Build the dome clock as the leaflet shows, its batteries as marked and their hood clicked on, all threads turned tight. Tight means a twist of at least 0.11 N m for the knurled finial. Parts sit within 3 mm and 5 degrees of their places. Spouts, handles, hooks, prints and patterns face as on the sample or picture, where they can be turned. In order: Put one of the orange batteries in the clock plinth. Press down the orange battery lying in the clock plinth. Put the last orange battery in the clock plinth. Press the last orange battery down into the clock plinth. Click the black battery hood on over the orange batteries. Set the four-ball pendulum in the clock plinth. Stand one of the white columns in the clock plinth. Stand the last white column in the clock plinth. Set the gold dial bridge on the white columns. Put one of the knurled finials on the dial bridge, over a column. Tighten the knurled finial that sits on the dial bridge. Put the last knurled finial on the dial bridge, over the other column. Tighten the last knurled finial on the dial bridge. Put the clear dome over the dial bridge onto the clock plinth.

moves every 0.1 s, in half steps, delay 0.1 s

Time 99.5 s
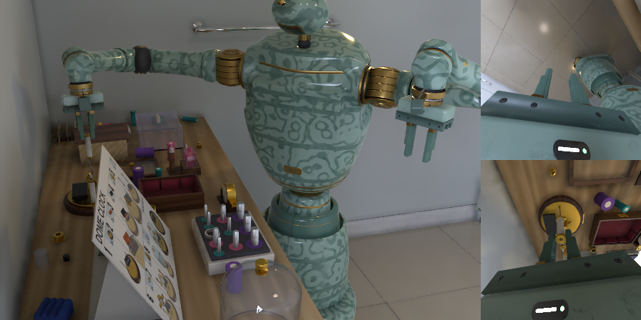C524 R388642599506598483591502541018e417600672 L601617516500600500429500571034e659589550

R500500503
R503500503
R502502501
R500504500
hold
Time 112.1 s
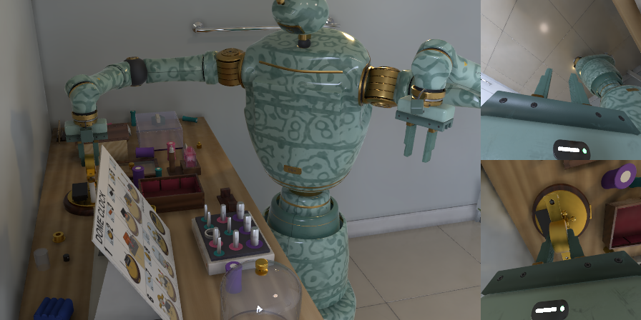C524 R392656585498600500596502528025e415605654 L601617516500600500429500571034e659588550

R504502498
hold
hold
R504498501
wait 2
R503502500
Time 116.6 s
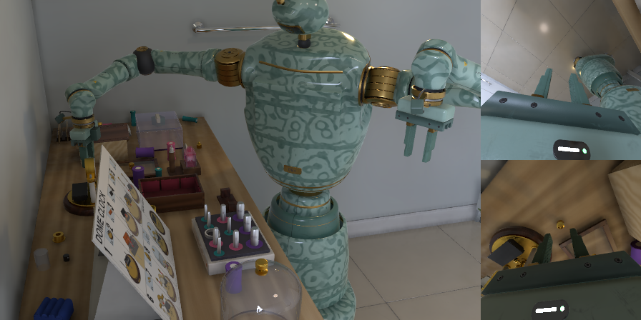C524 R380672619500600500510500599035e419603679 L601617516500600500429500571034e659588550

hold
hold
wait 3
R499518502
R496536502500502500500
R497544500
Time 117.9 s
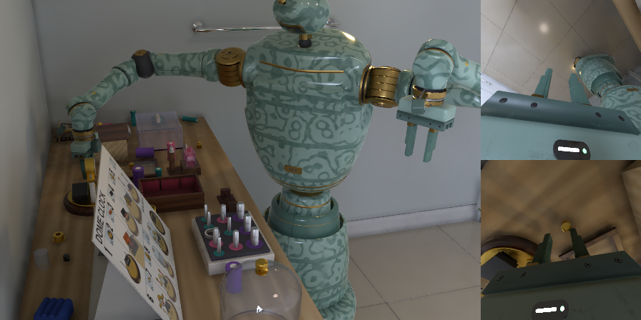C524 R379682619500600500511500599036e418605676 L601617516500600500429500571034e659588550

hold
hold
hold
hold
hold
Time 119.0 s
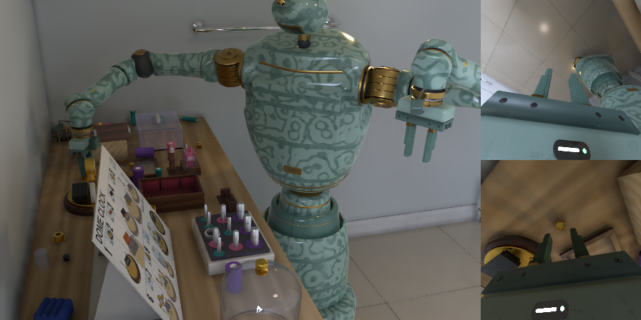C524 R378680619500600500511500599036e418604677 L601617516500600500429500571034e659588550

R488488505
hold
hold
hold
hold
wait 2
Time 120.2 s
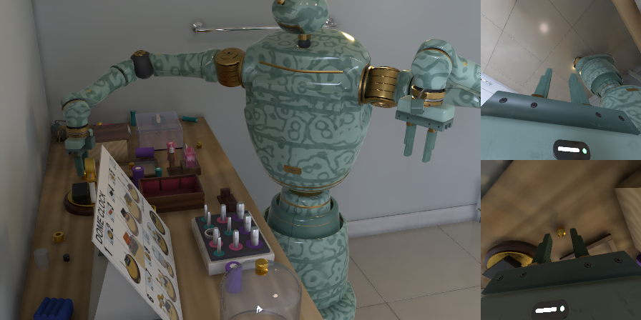C524 R375681620500600500511500599036e418605675 L601617516500600500429500571034e659588550

R500522500498500499500
R500512500
hold
hold
R502500501500500500464
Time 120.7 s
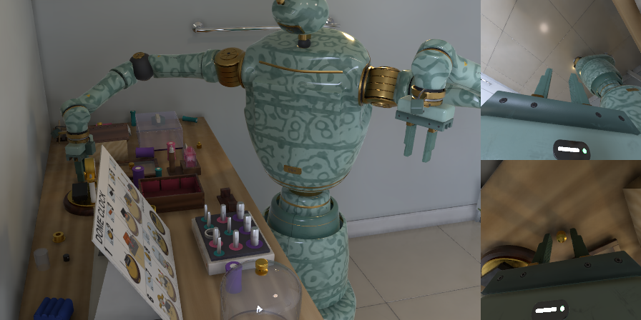C524 R375685620500600500510500599036e417606674 L601617516500600500429500571034e659588550

hold
hold
hold
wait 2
R500484500
R501466498
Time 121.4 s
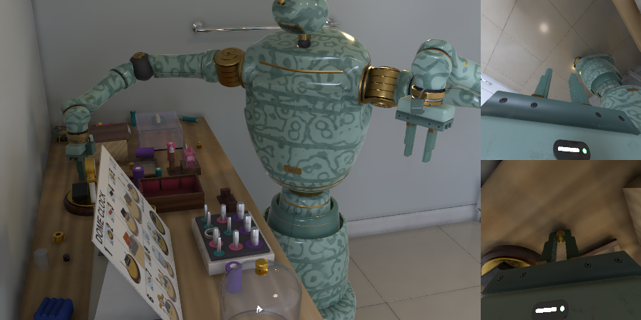C524 R375685620500600500510500599017e417606674 L601617516500600500429500571034e659588550

R508446491500494500500
R516432479500488500500
R523420467500482500500
R530412457500476500500
R535408451500474500500
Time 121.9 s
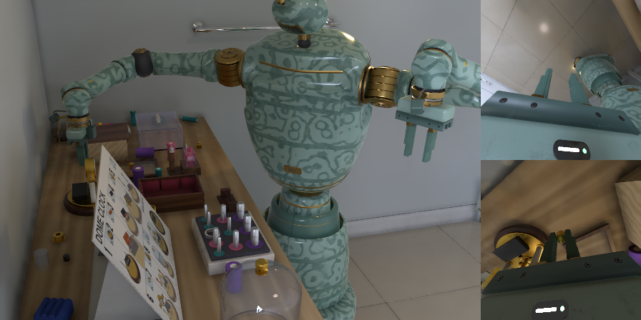C524 R378668615500600500500500600017e418604676 L601617516500600500429500571034e659588550

R537410448500472500500
R537418448500472500500e491486468
R535432451501474498500e492484464
R526462461501480498500
R517496478500488500500
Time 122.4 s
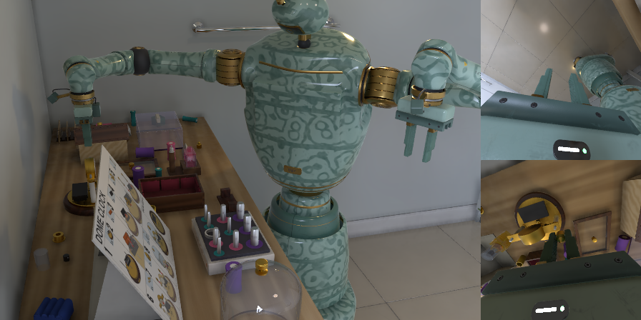C524 R387648603500600500478500597017e416601669 L601617516500600500429500571034e659588550

hold
R501502498
R500500500
hold
hold
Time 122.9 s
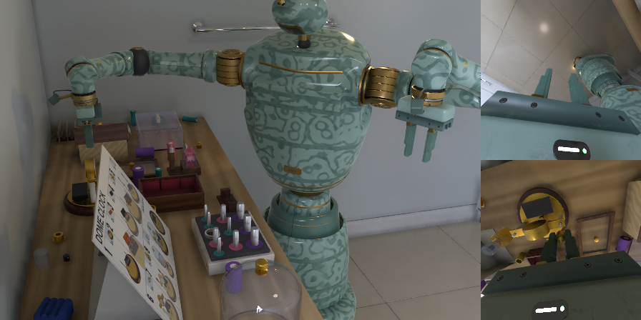C524 R389647599500600500473500596017e416600667 L601617516500600500429500571034e659589550

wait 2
R496510499
R493522499
R490526499
R493524499
R497518500
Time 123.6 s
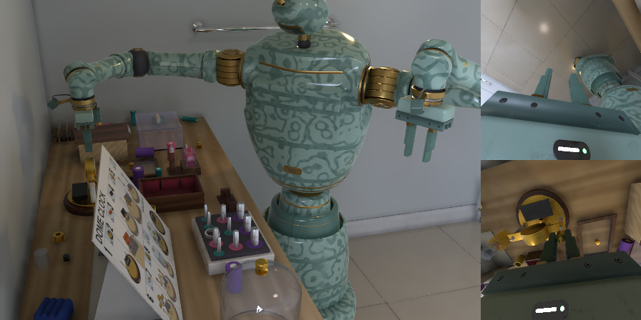C524 R388651599500600500473500596017e416601666 L601617516500600500429500571034e659589550

R502514501
R504512501
R506512500
R503508500
R500502500
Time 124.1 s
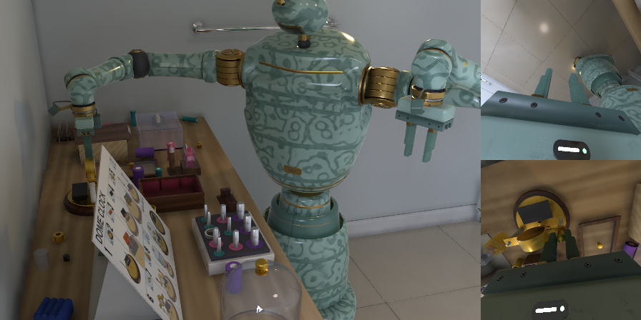C524 R388656599500600500473500596017e416602666 L601617516500600500429500571034e659589550

R499500502
R499500504
R500502503
hold
hold
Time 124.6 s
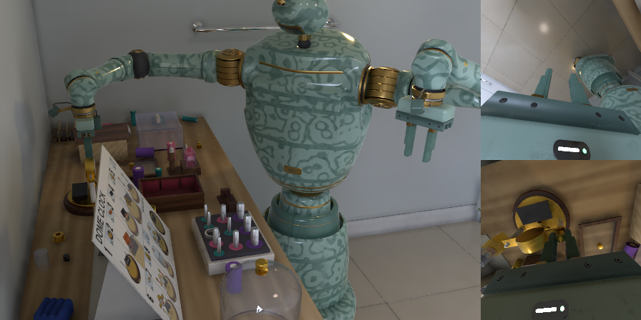C524 R388657599500600500473500596017e416603666 L601617516500600500429500571034e659589550

R500500500
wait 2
R500504500
R500508500500508500500
R500506503500544500500
R500502503499584502500
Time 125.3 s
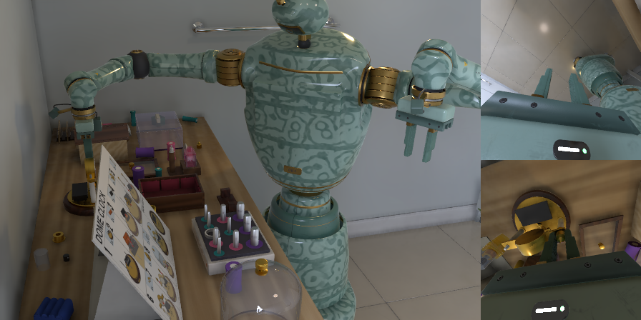C524 R388658599500600500479500598017e416603666 L601617516500600500429500571034e659589550

R500502503502604501500
R500502503500606500500
R500502503500608500500
R500502503501608498500
R502502501501608498500
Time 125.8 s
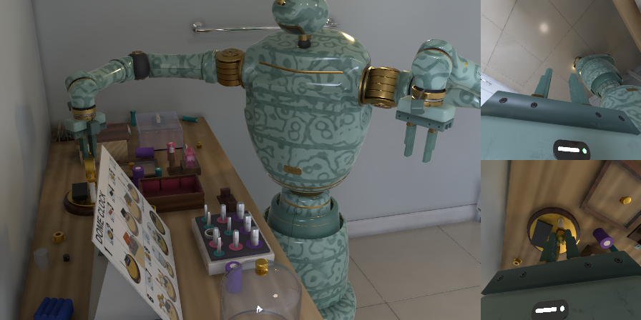C524 R388658599499600499559501581017e416604667 L601617516500600500429500571034e659589550

R502502501500610500500
R502502501500608500500
R502502501501610498500e500496500
R502502501501608498500
R502502501501602498500
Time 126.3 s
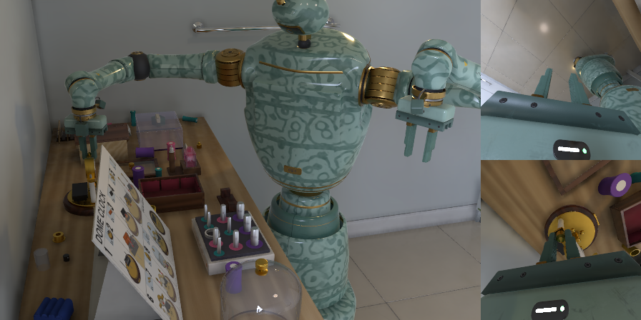C524 R388658599499600499599501483017e416604667 L601617516500600500429500571034e659589550

R502502501501580498500
R502502501500556500510
R502502501500528500509
R502500501500500500500
R500496500500452500500
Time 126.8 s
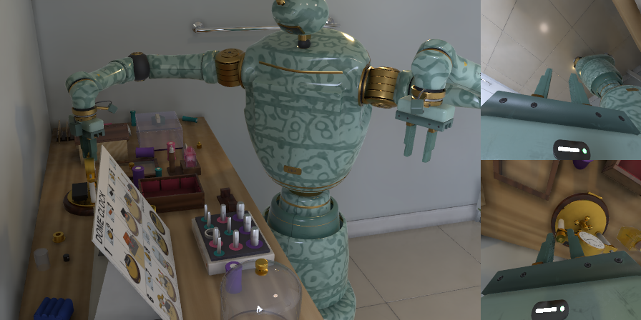C524 R388658599499600500576501436026e416605667 L601617516500600500429500571034e659589550

R500494500500406500500
R500496500501382498500
R500498500501380498500
R500498500498378499500
R500498500497380500500
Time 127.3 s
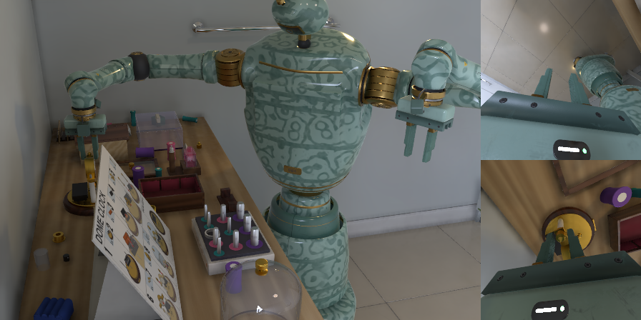C524 R388658599500600500598500520026e416604666 L601617516500600500429500571034e659589550

R500500503499380502500
R502500501500378500500
R500498500500378500500
R500498500500378500500
R502498501500380500500e500492500
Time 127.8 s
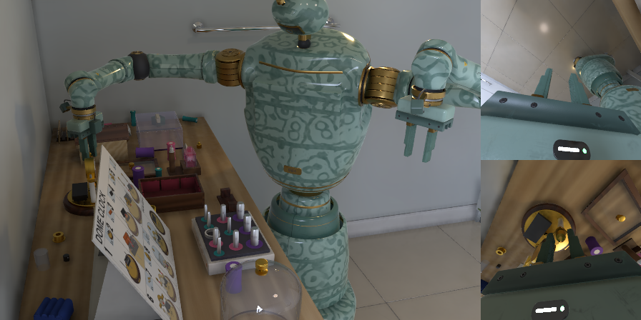C524 R388657599500600500524500597026e416604666 L601617516500600500429500571034e659589550

R502500501500382500500
R500500500499380502500
R500500500499380502500
R500498500500380500500
R500498503500378500500
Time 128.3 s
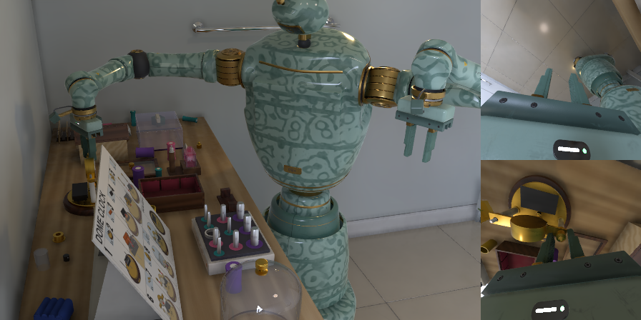C524 R388658599499600500424499565026e416603666 L601617516500600500429500571034e659588550

R500498503500380500500
R500498500500380500500
R500500500498382499500
R500500500498380499500
R502498501500380500500e498490499
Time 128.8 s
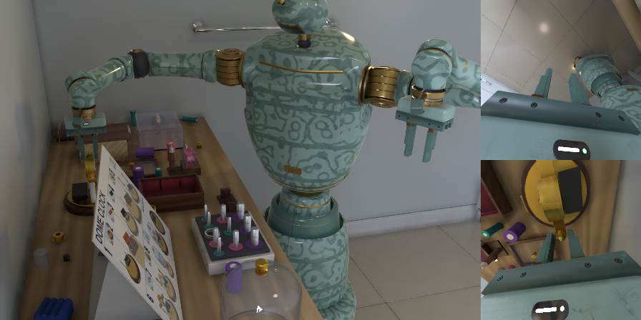C524 R388658599499600500405499470026e416602667 L601617516500600500429500571034e659588550

R502498501500380500500
R500498500500380500500
R499500502500380500500
R500500500500380500500
R502498501500390500500
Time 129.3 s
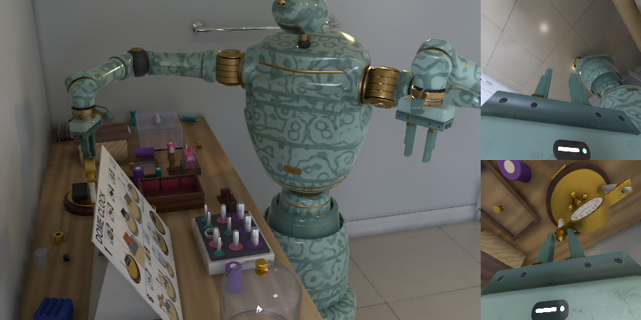C524 R388657599499600500485500401026e416601666 L601617516500600500429500571034e659589550

R502498501500428500500
hold
R500500500500496500500
hold
R502500501500500500474
hold
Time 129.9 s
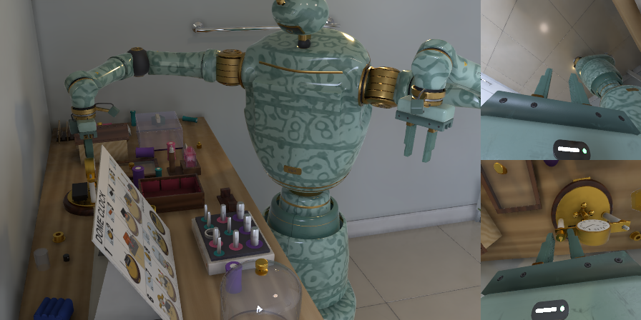C524 R388657599499600500538500408026e416601666 L601617516500600500429500571034e659589550

hold
hold
R500498500500508500500
R500500500500548500500
R500500500500592500500
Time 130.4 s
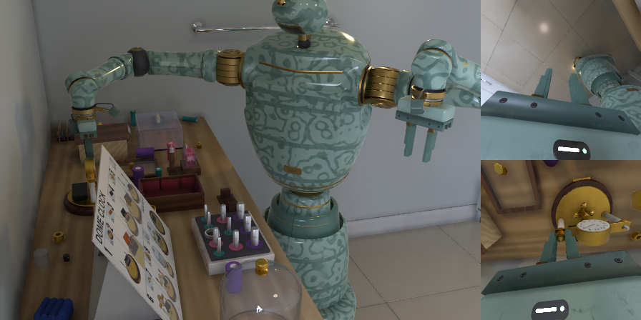C524 R388658599499600500536500407017e416601666 L601617516500600500429500571034e659589550

R500500500500612500500
R500500500500616500500
R500500503500618500500
R500500503500616500500
R500500503500616500500
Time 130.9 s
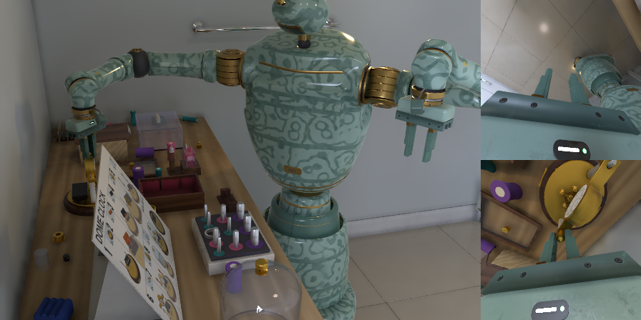C524 R388658599499600499443499418017e416602667 L601617516500600500429500571034e659589550

R502500501500616500500e498498496
R502500501501618498500
R502500501501618498500
R500500503500616500500
R502500501500618500500
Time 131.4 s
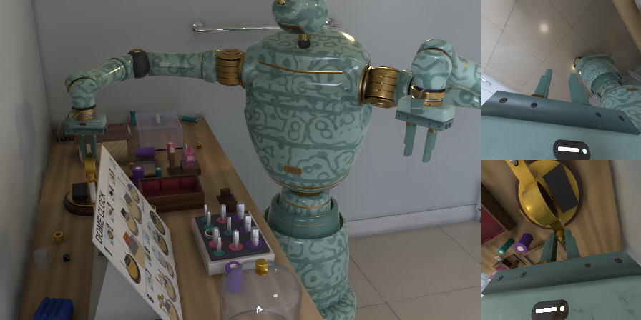C524 R388658599499600499400499500017e416602666 L601617516500600500429500571034e659588550

R502500501501616498500
R502500501501616498500
R502500501500614500500
R502500501500616500500
R502500501500616500500e500496503
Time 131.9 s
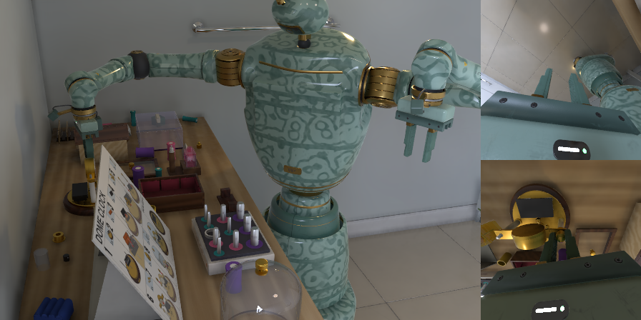C524 R388658599499600499463500593017e416603667 L601617516500600500429500571034e659588550

R502500501501618498500
R502500501501616498500
R502500501500616500500
R502500501500616500500
R502500501500616500500
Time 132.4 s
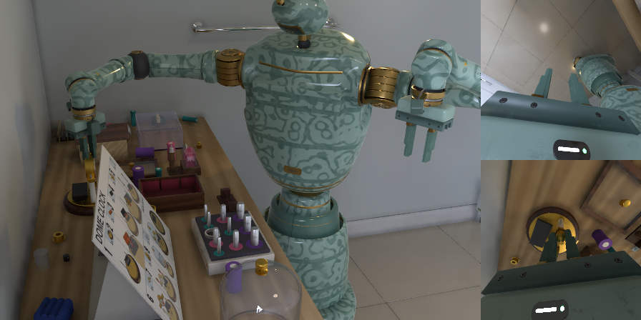C524 R388658599499600499565501576017e416603667 L601617516500600500429500571034e659589550

R502500501500616500500
R502500501500616500500
R500500500500616500500
R500500500500610500500
R500500500500586500500
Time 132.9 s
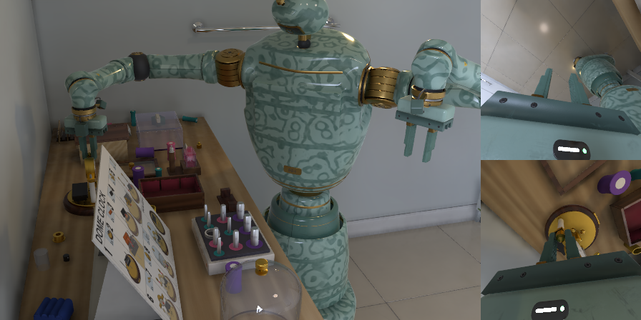C524 R388658599499600500598501479017e416605667 L601617516500600500429500571034e659589550

R500500500500556500510
R500500500500528500509
hold
hold
R502498501500492500500
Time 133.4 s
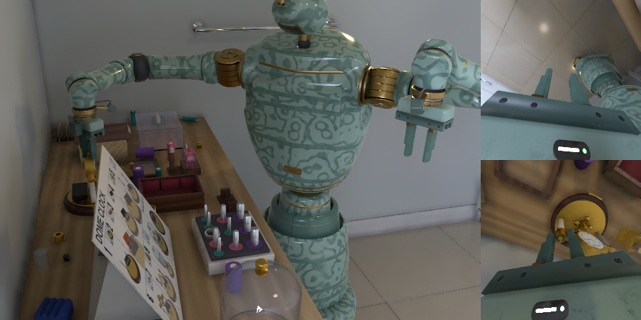C524 R388658599499600500578501437026e416605666 L601617516500600500429500571034e659589550

R502498501500450500500
R502498501500406500500e500490503
R500500500500386500500
R500498500500380500500
R499500502500378500500
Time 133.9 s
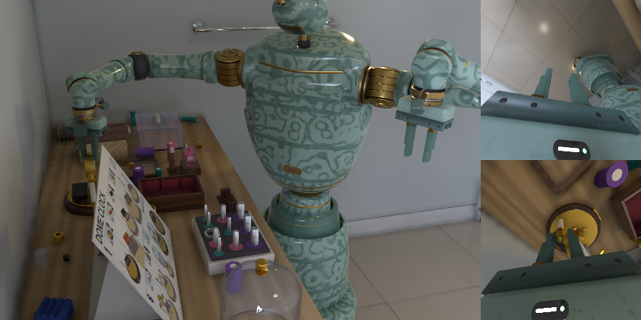C524 R388658599499600500599501489026e416604667 L601617516500600500429500571034e659589550

R499498502500380500500
R502498501500380500500
R502498501500380500500
R500500500500380500500
R500500500500380500500
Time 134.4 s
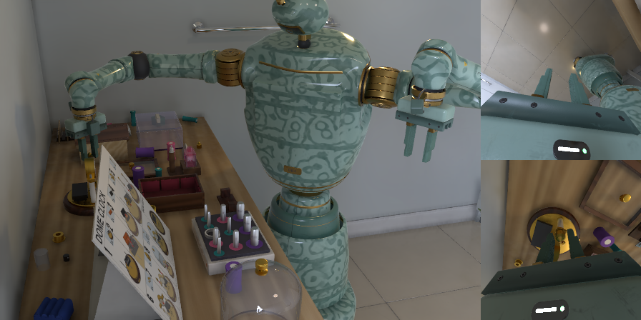C524 R388658599499600500553501585026e416604666 L601617516500600500429500571034e659589550

R502500501500380500500
R502498501500380500500
R500498500498378499500
R500498500498380499500e500490503
R500500500500382500500
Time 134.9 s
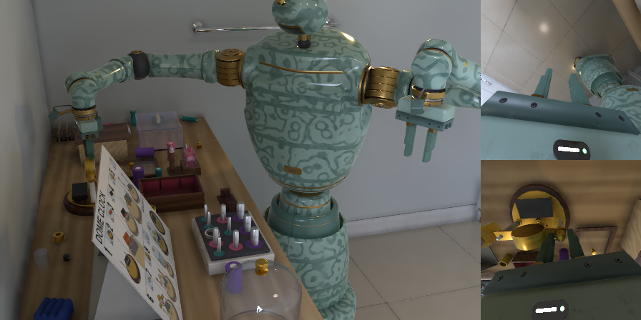C524 R388658599500600500446500584026e416603666 L601617516500600500429500571034e659589550

R502498501499380502500
R500500503500380500500
R499498502500380500500
R500498500500382500500
R500498500498380499500
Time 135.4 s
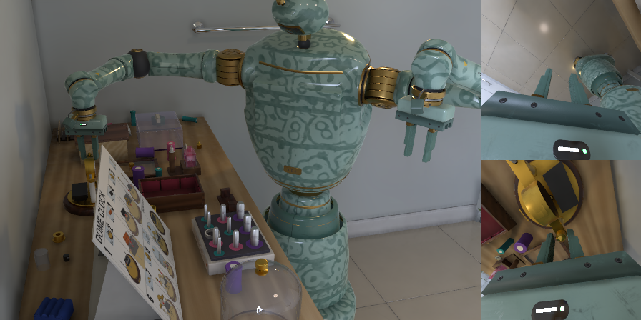C524 R388658599499600500401499489026e416602666 L601617516500600500429500571034e659589550

R502500501498380499500
R502500501500380500500
R500500500500378500500
R500498500500378500500
R502498501500380500500
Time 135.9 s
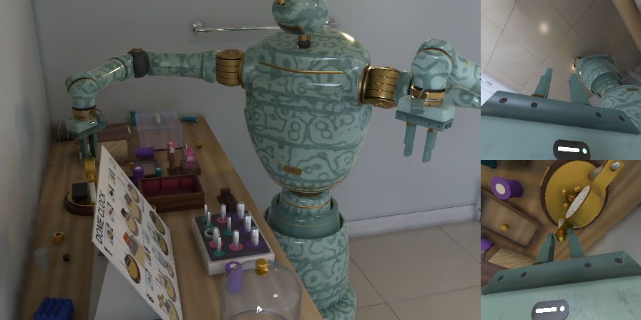C524 R388658599499600500466500406026e416602666 L601617516500600500429500571034e659589550

R502498501500388500500
R500500500500430500500e500492500
hold
R500498500500496500500
hold
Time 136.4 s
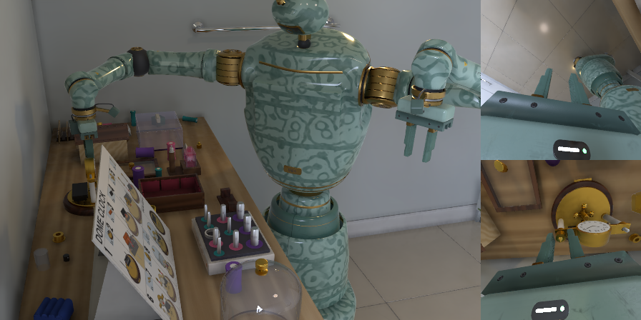C524 R388658599499600500541500409026e416600666 L601617516500600500429500571034e659588550

hold
R500498503500502500474
hold
hold
hold
R500500500500508500500
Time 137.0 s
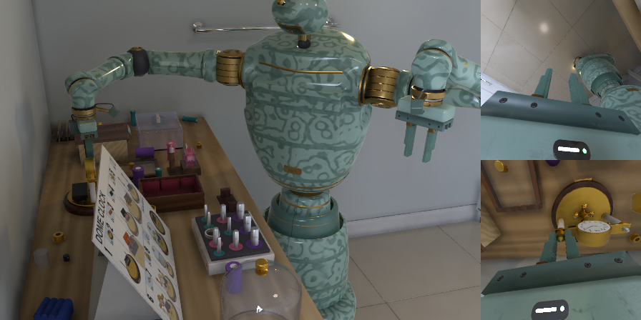C524 R388658599499600500540500408017e416600666 L601617516500600500429500571034e659589550

R500500500500548500500
R500500500500590500500
R502500501500612500500
R502500501500618500500
R502500501500616500500
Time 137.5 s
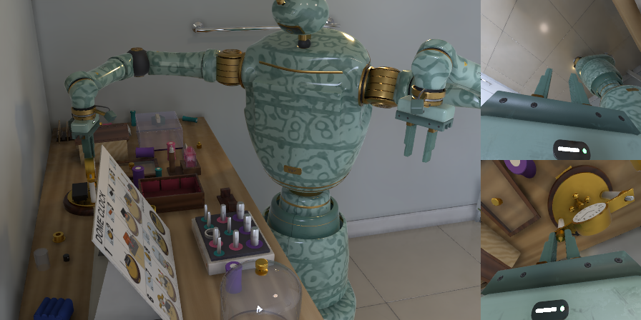C524 R388658599499600500496500400017e416601666 L601617516500600500429500571034e659589550

R502500501500616500500
R502500501500616500500
R502500501500616500500
R502500501500616500500
R502500501500618500500
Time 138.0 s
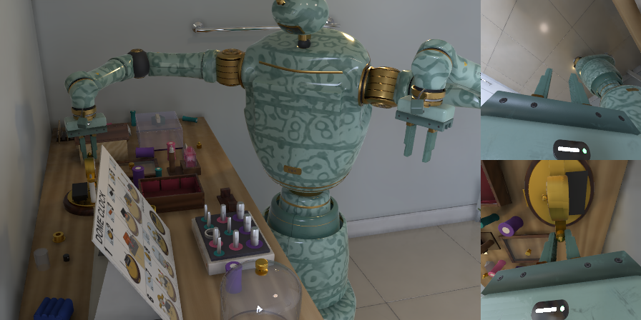C524 R388658599499600499406499466017e416602667 L601617516500600500429500571034e659589550

R502500501500618500500e498494499
R502500501501616498500
R502500501501616498500
R502500501500616500500
R502500501500616500500
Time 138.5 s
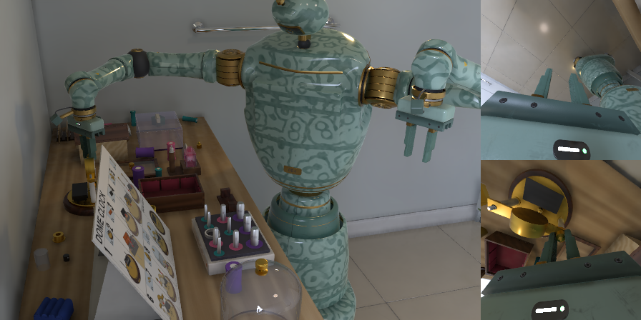C524 R388658599499600500426500568017e416602666 L601617516500600500429500571034e659589550

R502500501500616500500
R502500501501616498500
R502500501501616498500
R502500501500618500500
R502500501500618500500
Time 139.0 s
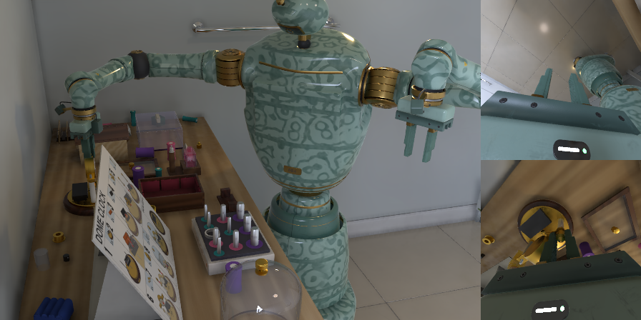C524 R388658599499600499525501597017e416603667 L601617516500600500429500571034e659589550

R502500501500616500500
R502500501501616498500
R502500501501618498500
R502500501500618500500
R502500501500616500500
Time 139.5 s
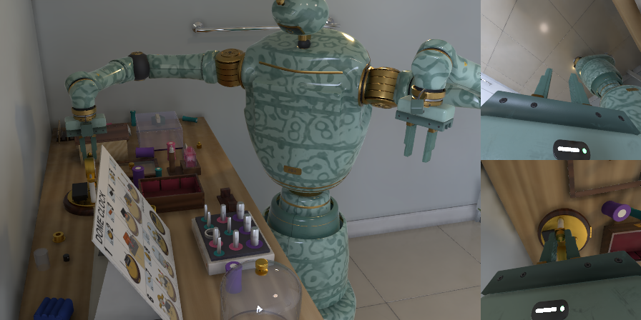C524 R388658599499600499594501533017e416604667 L601617516500600500429500571034e659589550

R502500501501612498500e500500497
R500500500500586500500
R500500500500556500510
R500500500500528500509
R500500500500508500500
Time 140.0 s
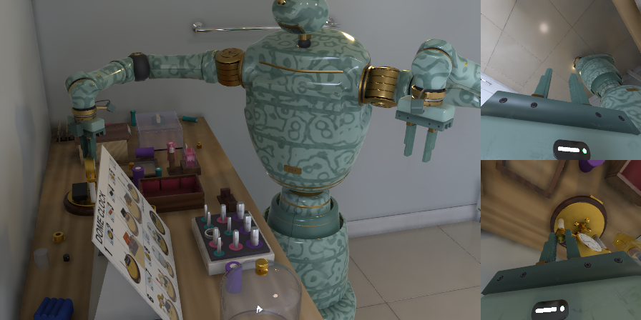C524 R388658599499600500581500441027e416605666 L601617516500600500429500571034e659588550

hold
R502498501500492500500
R502498501500450500500
R499498502500406500500
R499498502498384499500
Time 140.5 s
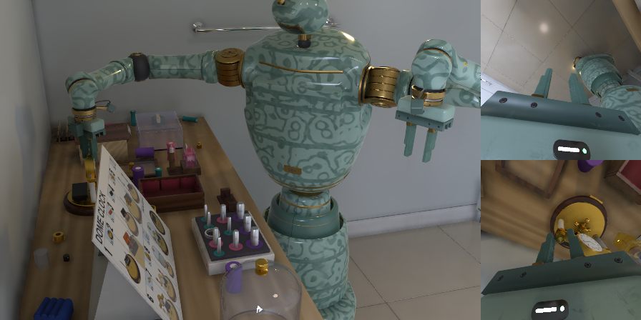C524 R388658599499600500587501450026e416605666 L601617516500600500429500571034e659588550

R500500500498378499500
R502500501500380500500
R502498501499380502500
R500498500499380502500
R500498500500380500500e498490496
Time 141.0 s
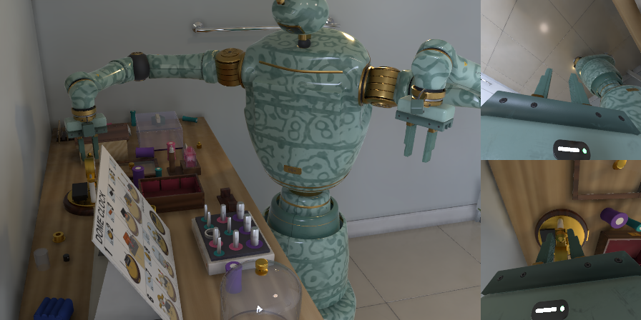C524 R388658599500600499584501555026e416604667 L601617516500600500429500571034e659588550

R500500500500380500500
R500498500500380500500
R500500503500380500500
R502500501500382500500
R502498501499380502500
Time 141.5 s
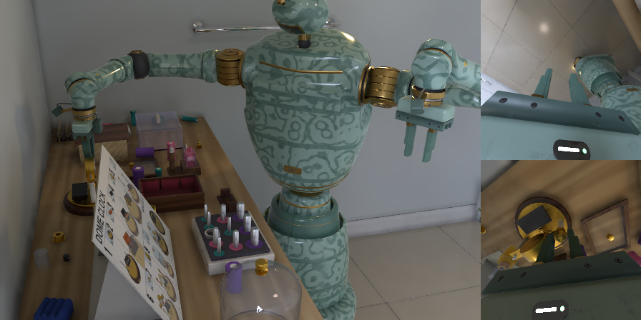C524 R388658599500600500488500599026e416603666 L601617516500600500429500571034e659588550

R500498500497378500500
R499498502498378499500
R500500500500380500500
R502500501500380500500
R502498501500380500500
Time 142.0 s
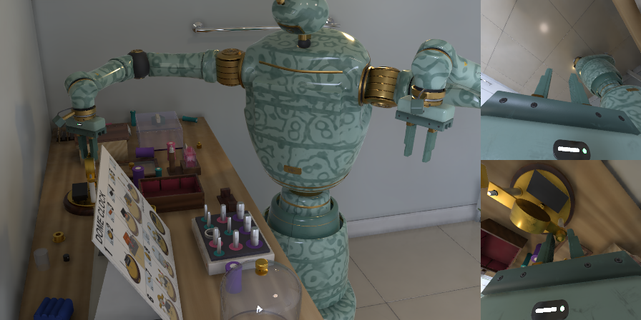C524 R388658599499600500405500533026e416603666 L601617516500600500429500571034e659588550

R500498500500380500500
R500500500500380500500
R500500500500382500500e500490503
R502498501498378499500
R502496501498378499500
